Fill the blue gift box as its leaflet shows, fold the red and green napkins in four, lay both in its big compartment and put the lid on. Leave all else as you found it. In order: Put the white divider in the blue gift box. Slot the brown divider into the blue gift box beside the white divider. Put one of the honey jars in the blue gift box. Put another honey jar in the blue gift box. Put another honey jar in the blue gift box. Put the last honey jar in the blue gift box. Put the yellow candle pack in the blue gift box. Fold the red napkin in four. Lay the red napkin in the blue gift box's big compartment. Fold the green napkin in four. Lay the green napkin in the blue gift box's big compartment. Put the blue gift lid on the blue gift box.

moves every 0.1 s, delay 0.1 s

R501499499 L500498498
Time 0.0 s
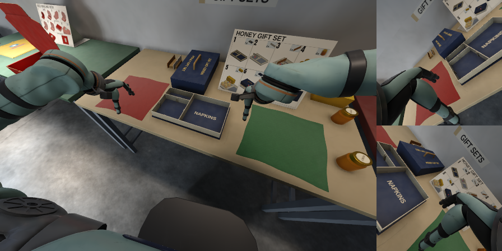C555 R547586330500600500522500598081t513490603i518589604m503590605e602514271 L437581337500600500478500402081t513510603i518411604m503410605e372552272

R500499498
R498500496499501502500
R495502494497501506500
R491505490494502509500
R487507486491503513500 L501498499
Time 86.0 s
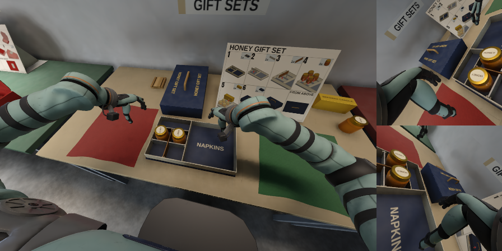C555 R526601322500600506461494592081t513491604i518587605m503588606e597584270 L446592331501600500453500412064t513499605i517422606m504423605e372556271

R553499502501506500500
R553499502502506500500
R553499503502506500500
R553500502502506500500
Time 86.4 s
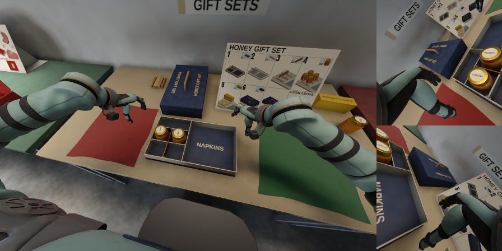C555 R550601324500600508469492595081t513491604i518587605m503588605e612583257 L446592331501600500453500412064t513499605i517422606m504423605e372556271

R552500502502507500500
R552499502501507500500
R552499503501506500500e514494474
R553500503502506500500
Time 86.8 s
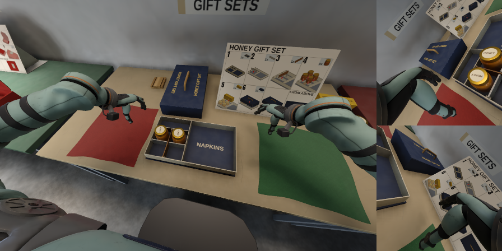C555 R573601326500599510478490597081t513491604i518587605m503588605e622579243 L446592331500600500453500412064t513499605i517422606m504423605e372556271

R553500502502507500500
R553499502502507499500
R552499502502506499500
R552499502502506500500
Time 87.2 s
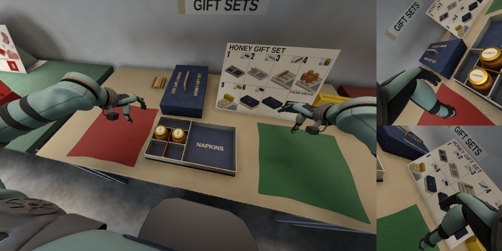C555 R596602327501599513488487598081t513491604i518587605m503588605e626575233 L446591331500600500453500412064t513499605i517422606m504423605e372556271

R552499503502507500500
R552499503502507500500e501499493
R552499502502506500500e501499496
R552499502502506500500e501498500
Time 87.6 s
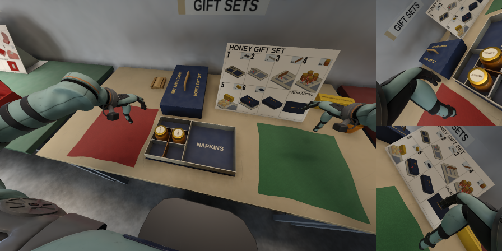C555 R619602329501599515497485599081t513491604i518587605m503588605e628573227 L446592331500600500453500412064t513499605i517422606m504423605e372557271

R551500502501507500500e500500504
R551499503501507499500e498501507
R551499503502506499500
R551498502502506500500
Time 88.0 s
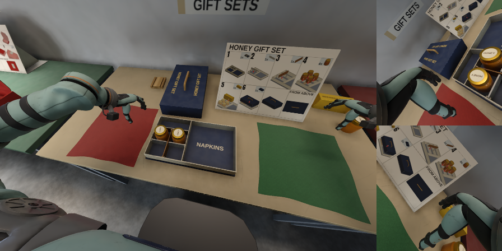C555 R642602330502598517507483598081t513491604i518587605m503588605e628572228 L446591331500600500453500412064t513499605i517422606m504423605e372556271

R551499503502507500500
R549499503502506499500
R545499503501506499500
R537499502501505500500
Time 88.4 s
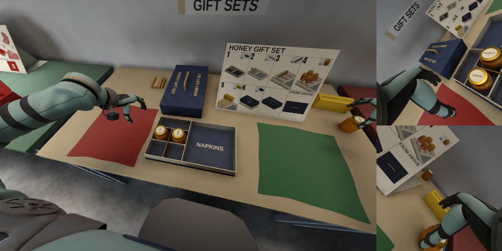C555 R665603332503598520515480597081t513491604i518587605m503588605e627571235 L446592331500600500453500412064t513499605i517422606m504423605e372556271

R528498502501504500500
R515498501
hold
hold
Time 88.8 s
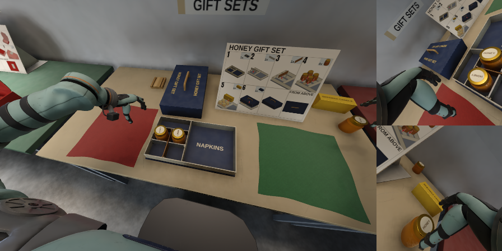C555 R676603332503598521520479596081t513491604i518587605m503588605e625568245 L446592331500600500453500412064t513499605i517422606m504423605e372556271

hold
hold
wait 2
R498498500
R497498500
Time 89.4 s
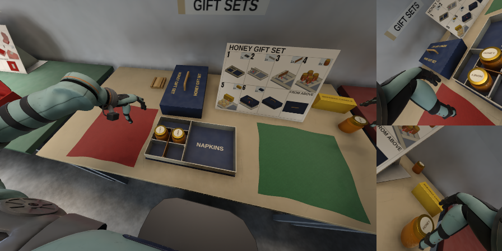C555 R675603332504598520520479596081t513491604i518587605m503588605e625568245 L446592331500600500453500412064t513499605i517422606m504423605e372556271

hold
hold
R498508496t500504501i500497501m500499500
R497518494500500499500t500510501i500492501m500493500
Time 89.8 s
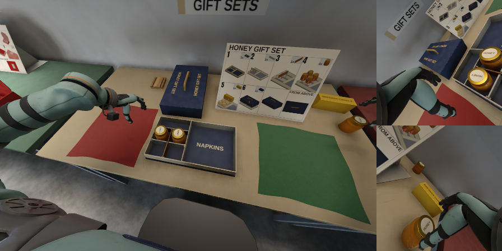C555 R675603333504598520520479596081t513491604i518587605m503588605e625568245 L446592331500600500453500412064t513499605i517422606m504423605e372556271

R498521495t500514501i500488501m500489500
R499518498t500512500i500490500m500489500
R499511499t500510500i500492499m500489500
Rt500503500i500492500m500489500
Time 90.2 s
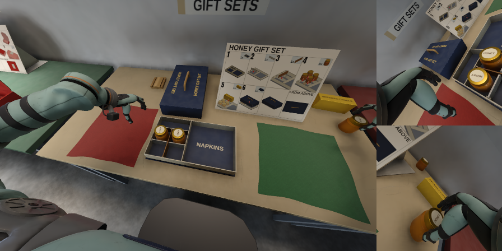C555 R675612331505598520520479596060t513504605i518576606m503578605e624573244 L446592331500600500453500412064t513499605i517422606m504423605e372556271

Ri500497500m500495500
Ri500501500m501500500
Rt500512499i500496499m501498499
Rt501523497i500487499m500493499
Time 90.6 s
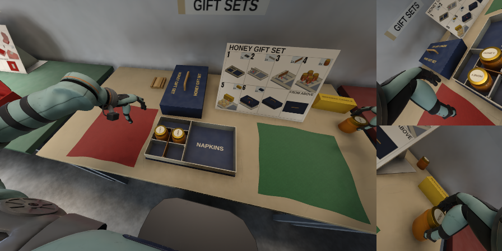C555 R674613331505598520520479596053t513506605i518571606m503572606e623573244 L446592331500600500453500412064t513499605i517422606m504423605e372556271

Rt502530494i499481497m500489498
Rt502527494
Rt502528494i499480497m500487498
Rt502523495i500484498m500489498
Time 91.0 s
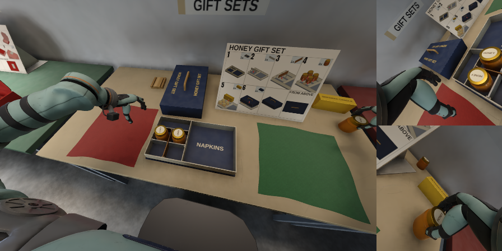C555 R675612331505598520520479596046t513512604i518569605m503570605e624573244 L446592331500600500453500412064t513499605i517422606m504423605e372556271

Rt501519497i500487499m500492499
Rt501514498i500491499m501494499
Rt501510499i499493499m501496499
Rt500507499i499495499
R500498499t500506500i499496500m500497500 L499498499
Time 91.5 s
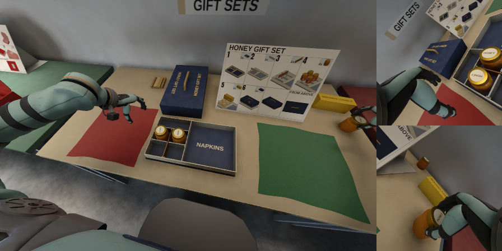C555 R675612332505598520520479596047t513510605i518569605m503570605e624573244 L446592331500600500453500412064t513499605i517422606m504423605e372556271

R500487499t501509500i500494500m500495500 L494498497
R499473498t501513498i500491499m500494499 L488499496
R497457498t501516498i500490499m500494499 L482499494
R493448497m500493499 L476498493
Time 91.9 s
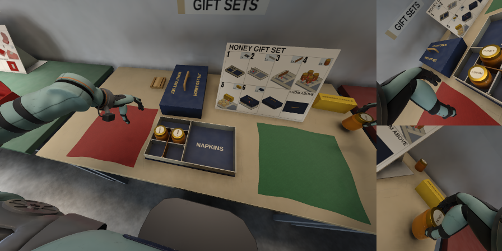C555 R674605331505598520520480596046t513510605i518568605m503569605e624571242 L442591330500600500453500412064t513499605i518422606m504423605e370555268

R478454496501498500500t500515498i499492499m500494499 L472498492
R463468495501496500500t500513498i499493499m500495499 L470499492
R453483493500495500500t500512498i500494499 L472499493
R447494493500494501500t500511499i500494500m501496499 L476499494500499501500e497514481
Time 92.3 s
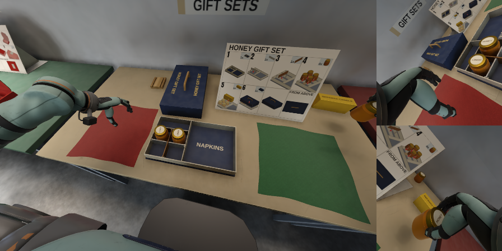C555 R664589330505598521517479596046t513510605i517568605m503569605e629566235 L431591328501600500453501412064t513499605i517422606m504423605e367558257

R445498493500494501500t500510499i500495500 L483499495
R446499493500494501500i500496500 L488499496
R446499493500494501500t500509499
R446498493500494501500t500510499 L498499498
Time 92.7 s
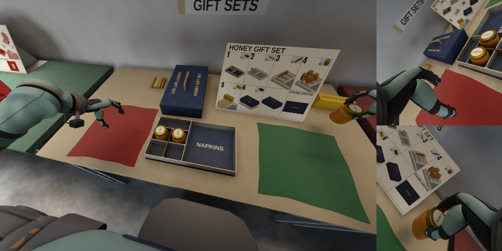C555 R640589327503598521508479597046t513510604i518568605m504569605e631566225 L424591326500600500454500411064t513499605i517422606m504423605e366562250

R446498492500493501500 L499499499
R446498492500493501500i499495499
R446498493500494501500
R446497493500494501500
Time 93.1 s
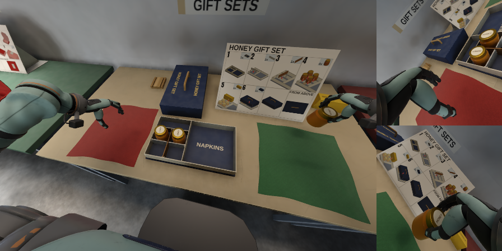C555 R616589324501598521500479598046t513510604i518568605m504569605e631565221 L424591326500600500454500411064t513499605i517422606m504423605e366563250

R446497493500494501500i500495500
R446498493500494500500
R446498493500494500500
R447498493501494501500e492514522
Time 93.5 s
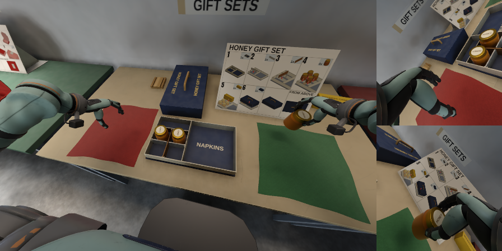C555 R593589322500598521491479597046t513510604i518568605m504569605e631566225 L424591326500600500454500411064t513499605i517422606m504423605e366562250

R447498493501494501500
R447497493500494501500
R447497493500494500500
R447498493500494500500
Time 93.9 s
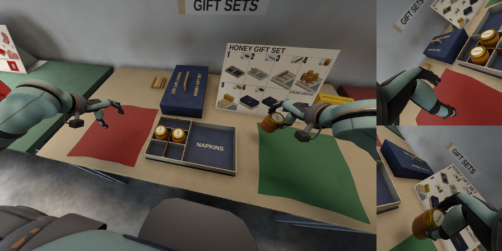C555 R569589319497598521483479596046t513510604i518568605m504569605e627571236 L424591326500600500454500411064t513499605i517422606m504423605e366562250

R447498492500494501500
R447497492500493501500
R447497492500493500500e472512539
R447498493500494500500
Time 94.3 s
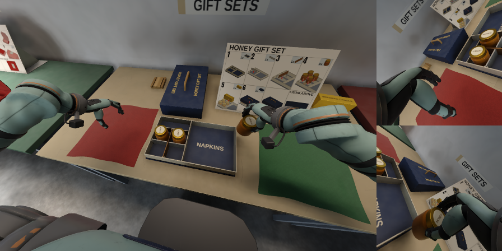C555 R546589316495598521474479594046t513510604i518568605m504569605e619576252 L424591326500600500454500411064t513499605i517422606m504423605e366562250

R448498493500494501500
R448497492500494501500
R448497492500495500500
R448498492500495500500
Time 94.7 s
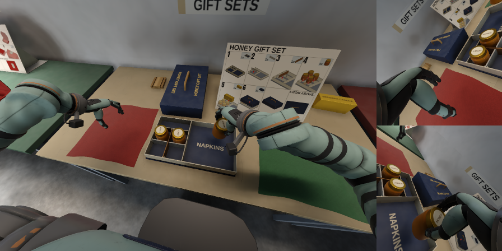C555 R523589313494598520466479592046t513510604i518568605m504569605e604579268 L424591326500600500454500411064t513499605i517422606m504423605e367562250

R448498492500494501500
R448497493500494501500
R448497492500494501500
R448497492500494500500
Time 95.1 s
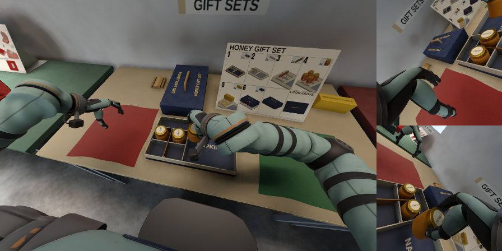C555 R499589310492598519459479589046t513510604i518568605m504569605e584579281 L424591326500600500454500411064t513499605i517422606m504423605e367562250

R449497492500494500500t501510499
R449498493500494501500
R450498493500494501500
R454498493500495501500
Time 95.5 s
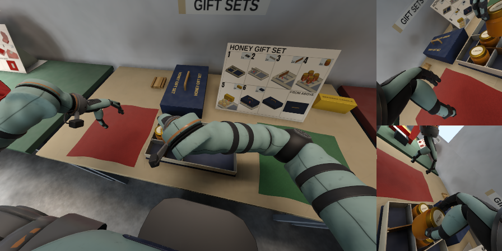C555 R476589307491598518451480585046t513510604i518568605m504569605e564577287 L424591326500600500454500411064t513499605i517422606m504423605e367562250

R466503495500496501500
R480508497501497501500
R492506498
hold
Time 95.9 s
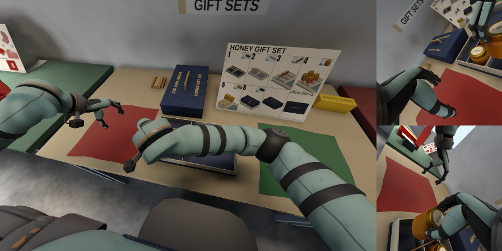C555 R463592306490598518447479582046t513510604i518568605m504569605e551576287 L424591326500600500454500411064t513499605i517422606m504423605e367562250

hold
hold
hold
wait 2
R503498499
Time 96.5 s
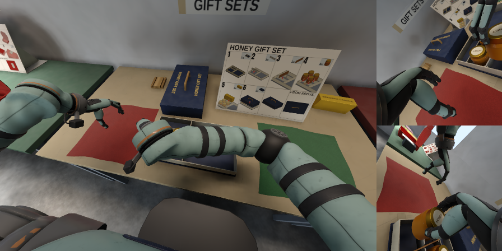C555 R462592306490598518447479582046t513510604i518568605m504569605e550577287 L424591326500600500454500411064t513499605i517422606m504423605e367562250

R503498498
R502497498
hold
hold
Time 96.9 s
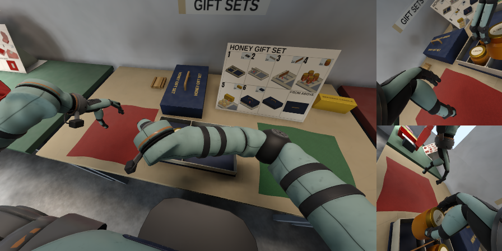C555 R463592306489598518447479582046t513510604i518568605m504569605e551577287 L424591326500600500454500411064t513499605i517422606m504423605e367562250

R499504499497500498500
R498512499494500495500
R498519499495500495500
R499524499497500497500
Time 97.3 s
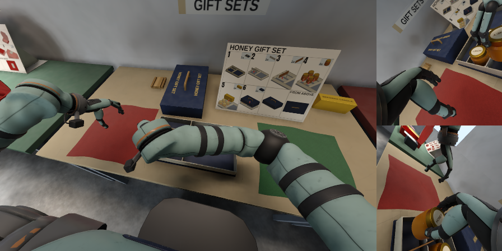C555 R462595306493599514446485583046t513510604i518568605m504569605e550577286 L424591326500600500454500411064t513499605i517422606m504423605e367562250

R500526499
R501524498
R501518499
R501510499
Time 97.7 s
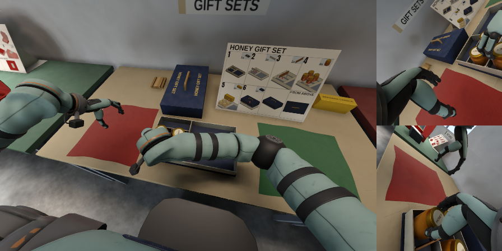C555 R462607306496599511446489583046t513510604i518568605m504569605e550582284 L424591326500600500454500411064t513499605i517422606m504423605e367562250

R501503498
hold
R501499499
hold
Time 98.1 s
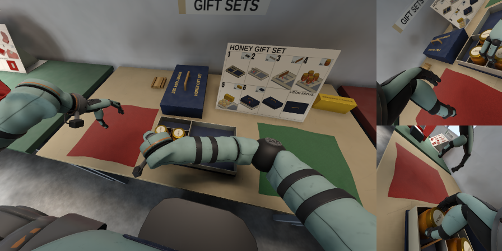C555 R462610306496599511446488583046t513510604i518568605m504569605e550583284 L424591326500600500454500411064t513499605i517422606m504423605e367562250

Rt500508500i500496500m500497500
Rt500503500i500499500m500499500
R500498499t500499500i500501500m500501500
R500497499t500499500i500502500m500501500
R501495499t500498500i500502500m500502500
R502485499t500498500i500503500m500503500
